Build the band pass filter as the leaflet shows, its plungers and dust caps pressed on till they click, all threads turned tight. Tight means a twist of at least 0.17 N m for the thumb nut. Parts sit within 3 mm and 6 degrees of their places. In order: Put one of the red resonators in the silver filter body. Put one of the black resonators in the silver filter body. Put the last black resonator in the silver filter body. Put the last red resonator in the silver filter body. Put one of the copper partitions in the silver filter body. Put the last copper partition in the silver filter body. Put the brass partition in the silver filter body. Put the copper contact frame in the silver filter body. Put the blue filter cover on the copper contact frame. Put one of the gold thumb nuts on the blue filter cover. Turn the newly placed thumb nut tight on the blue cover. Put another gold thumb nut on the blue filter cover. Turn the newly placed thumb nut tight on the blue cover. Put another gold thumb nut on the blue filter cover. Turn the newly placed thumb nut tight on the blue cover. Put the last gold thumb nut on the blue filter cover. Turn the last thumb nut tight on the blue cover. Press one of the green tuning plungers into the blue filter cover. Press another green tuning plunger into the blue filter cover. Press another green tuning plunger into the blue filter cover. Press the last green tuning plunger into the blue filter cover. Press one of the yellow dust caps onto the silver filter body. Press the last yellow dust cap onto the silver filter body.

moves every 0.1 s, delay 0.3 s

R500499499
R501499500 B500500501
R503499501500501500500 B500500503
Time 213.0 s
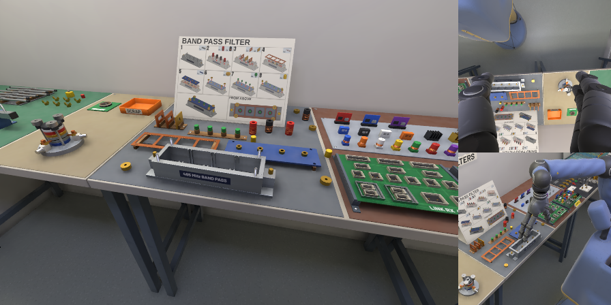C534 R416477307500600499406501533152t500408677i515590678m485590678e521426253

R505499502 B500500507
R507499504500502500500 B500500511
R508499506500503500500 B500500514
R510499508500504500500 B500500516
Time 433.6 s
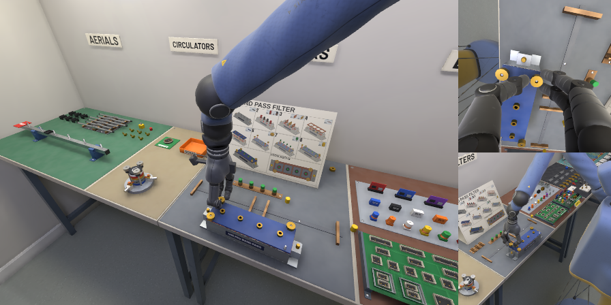C535 R492623362501600500527500596016t500481677i515519678m485520678e568466319

Rt500512495i500492497m500490497
Rt500511496
R500499500t500510496
hold
Rt500512495i500494498m500491497
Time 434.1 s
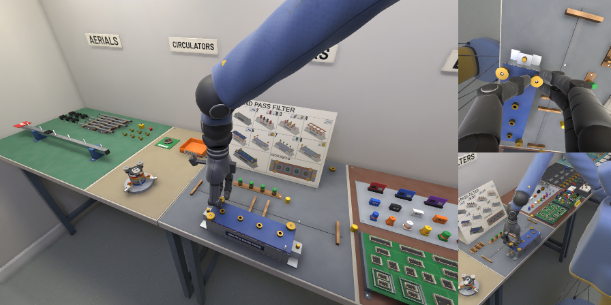C535 R492623361501600500527500596013t500482676i515516677m485519678e568466319

Rt500513495i500493498m500490497
R499499500500511500500t500515494i500491497m500489496
R499499501500532500500
R498499501501547500500i500492497m500489496e513515510
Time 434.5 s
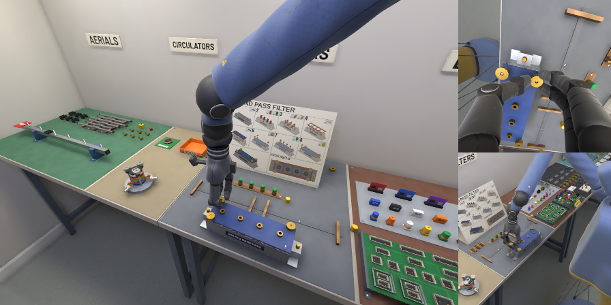C535 R492623361501600500527500596012t500482676i515516677m485519677e568466319

R499499501501551500500
R499498501500551500500
R499499501500551500500e513517511
R499499501501552500500
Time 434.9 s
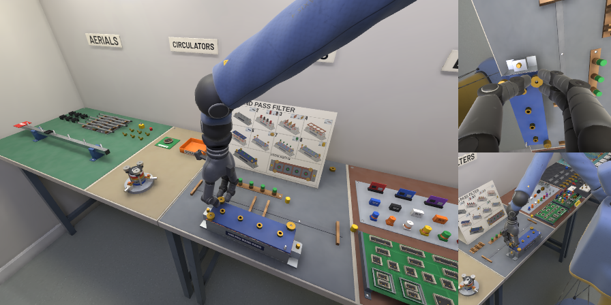C535 R492622362501600500576499565012t500483676i515515677m485519677e573471322

R500498501501551500500
R500499501500551500500e512517509
R500499501500551500500
R500499501500552500500
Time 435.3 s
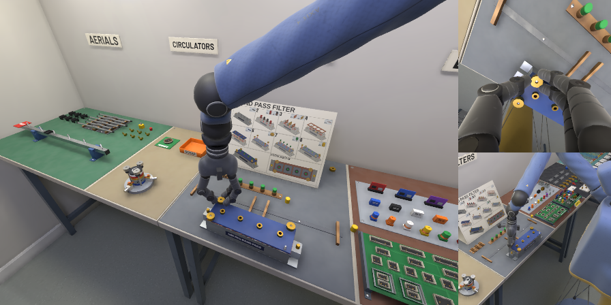C535 R492623363501600500600499494012t500483676i515515677m485519677e579479327

R501499500500552500500e512518508
R501499500501550500500
R501498500501549500500
R501499499500549500500e509516507
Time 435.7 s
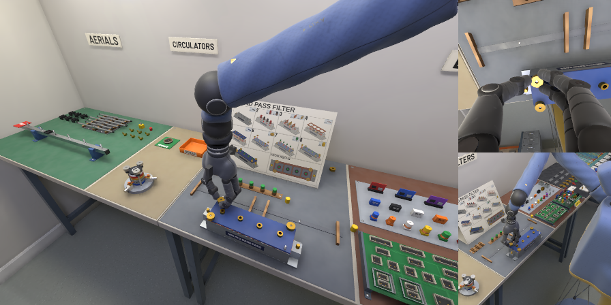C535 R492623363500600500568499426012t500483676i515515677m485519677e584485330

R501499499500549500500
R501498499500550500500
R500498499500550500500e508516506
R500499499500549500500
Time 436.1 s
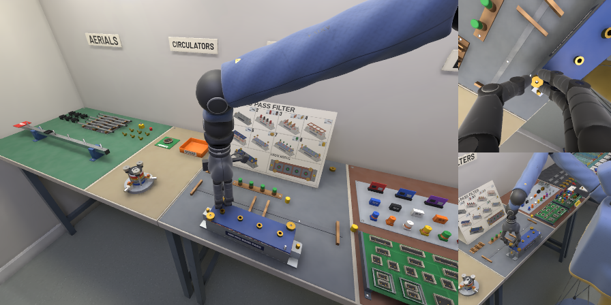C535 R493623363501600500492500400011t500483676i515515677m485519677e588492333

R500498498500549500500
R500498498500549500500i500493498m500487496e505514505
R499499498500549499500
R499499498501549499500
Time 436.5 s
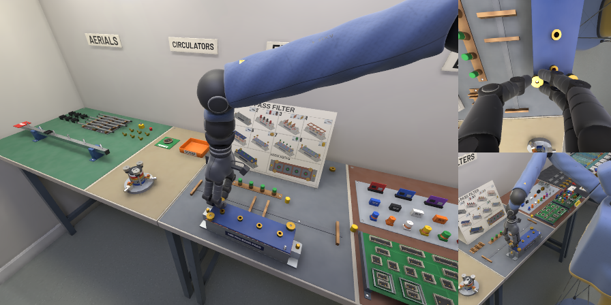C535 R494623363500600500427500431011t500484676i515516677m485520678e592499335

R499499498501549500500e505514504
R498499498500549500500
R498499499500549500500
R498499499500549500500e503513504
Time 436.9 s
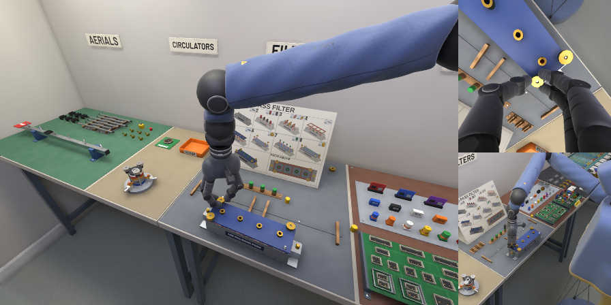C535 R494623362501600500401501489011t500484676i515516677m485519678e594505337

R498499499501549500500
R498499499501550500500
R498499500500545500500t500509496i500494498m500491497e500512504
R499499500500528500500t500503499i500498499m500497499
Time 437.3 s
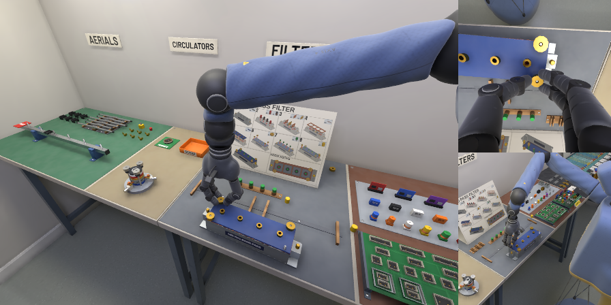C535 R493623361501600500418500558011t500484676i515516677m485519678e595510339

Rt500499500i500501500m500501500
Rt500498500i500503500m500503500
R500499500i500503500m500503500
hold
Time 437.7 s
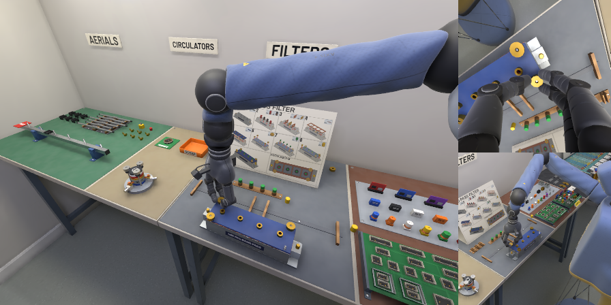C535 R493623361501600500450500587014t500482677i515516677m485520678e596513339

Rm500499500
Ri500501500
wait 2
R499496500500480499500
R499494501500459499500
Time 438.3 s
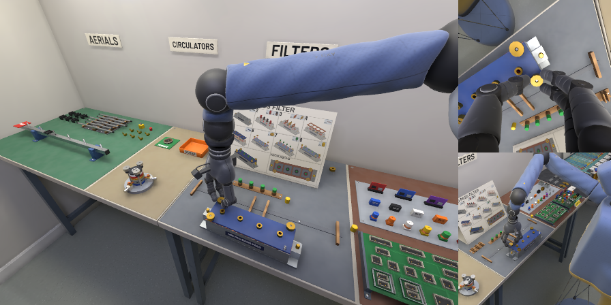C535 R493623361501600500449500586017t500480676i515520678m485521678e596513339

R499494501499451500500e498485495
R499496501499450500500t500498500e498485495
R499497501500451500500e497488496
R499498501500451500500t500498500
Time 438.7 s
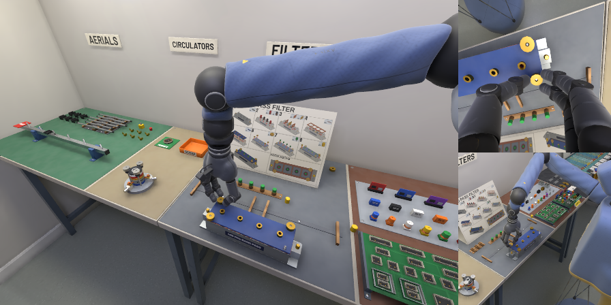C535 R493621362501600500415501553017t500480676i515520678m485521678e595509338

R499499500500452500500i500501500
R498499500500451500500t500499500e495487496
R499498501500450499500
R498498500500451499500m500501500
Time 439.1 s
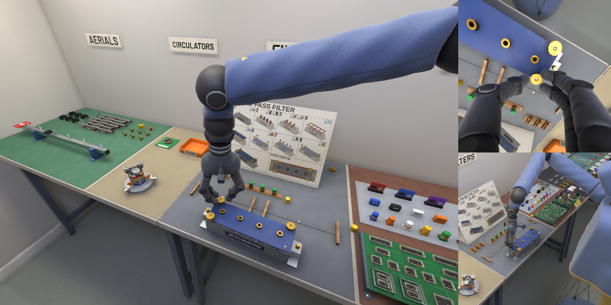C535 R493621362501600500401501484020t500478676i515520678m485521678e594504336

R498499500500451500500e495488495
R498500500500451500500
R498499500500451500500
R497499500500451500500e493486495
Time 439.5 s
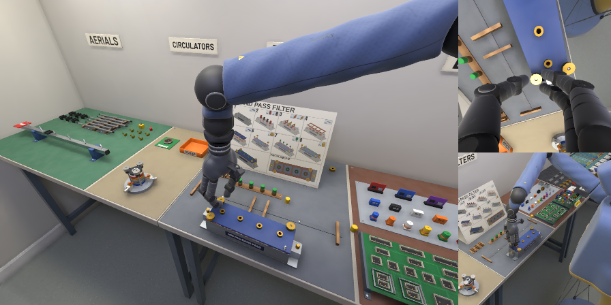C535 R493621363501600500438501422021t500478676i515521678m485521678e591497334

R497499499500451500500
R498498499500451499500
R498499499500450500500e492486494
R497499499500451500500
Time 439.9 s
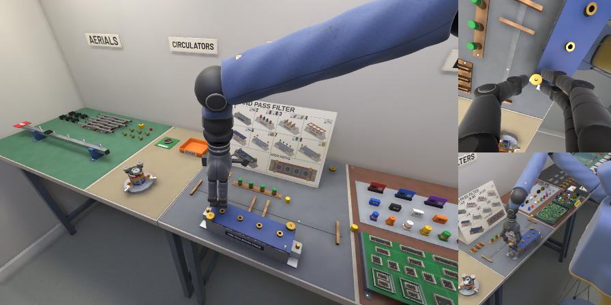C535 R492621363501600500506500400021t500478676i515521678m485521678e587491332

R498499498500451500500
R498499498500451499500
R498499498500451500500e490485493
R498499498499451500500
